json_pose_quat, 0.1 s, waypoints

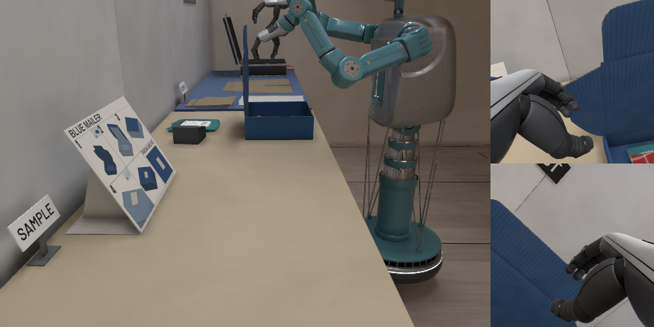R 634 -46 462, 48 0 -88, 88 3 48, 43, tips 15 18 124, 21 76 125, 4 76 125. L 619 205 351, 11 -44 -89, -97 -26 1, 42, tips 15 -18 124, 21 -75 125, 4 -75 125. Base. Camera 615 1848 503, 5 -94 -34, -100 -5 -2
{"right": {"position": [0.634, -0.046, 0.462], "rotation": [0.178, 0.675, 0.696, 0.172], "gripper": 0.043, "thumb": [0.015, 0.018, 0.124], "index": [0.021, 0.076, 0.125], "middle": [0.004, 0.076, 0.125]}, "left": {"position": [0.619, 0.205, 0.351], "rotation": [0.145, 0.772, -0.591, 0.185], "gripper": 0.042, "thumb": [0.015, -0.018, 0.124], "index": [0.021, -0.075, 0.125], "middle": [0.004, -0.075, 0.125]}, "base": [0.000, 0.000, 0.000]}

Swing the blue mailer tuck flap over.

{"right": {"position": [0.687, -0.045, 0.472], "rotation": [0.154, 0.692, 0.688, 0.156], "index": [0.021, 0.075, 0.125], "middle": [0.004, 0.075, 0.125]}, "left": {"position": [0.644, 0.231, 0.373], "rotation": [0.169, 0.781, -0.551, 0.239]}}
